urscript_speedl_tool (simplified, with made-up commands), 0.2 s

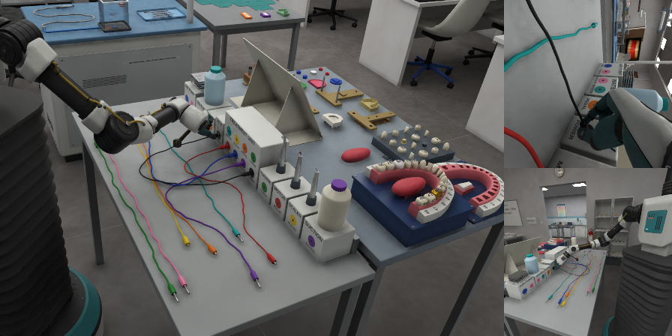R -61 970 1601, 60 71 37, -53 0 85, 0, tips 16 36 124, 15 59 126, 6 45 62, -10 43 56, -22 42 51. Base. Camera 1022, 5 57 82, 100 -9 0

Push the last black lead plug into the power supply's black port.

speedl(in_tool([-0.003, -0.001, 0.004, -0.02, -0.02, -0.02]), a=5)
rq_move(255)
set_thumb([0.005, 0.031, -0.020])
set_index([0.007, -0.028, -0.023])
set_middle([0.000, 0.000, 0.000])
set_ring([0.000, 0.000, 0.000])
set_little([0.000, 0.000, 0.000])
set_base([0.000, 0.000, 0.00])
